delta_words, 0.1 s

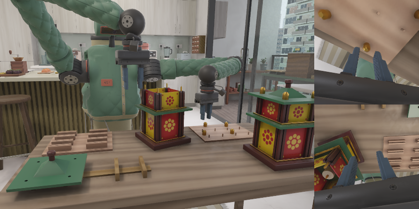R -83 107 780, 0 100 0, -93 0 -38, 40. L 240 297 1056, 0 100 0, -87 0 -49, 29. Camera 1115, 0 22 98, 100 -1 0

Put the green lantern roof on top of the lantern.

R left 42 down 15 near 37 cw 2 L right 0
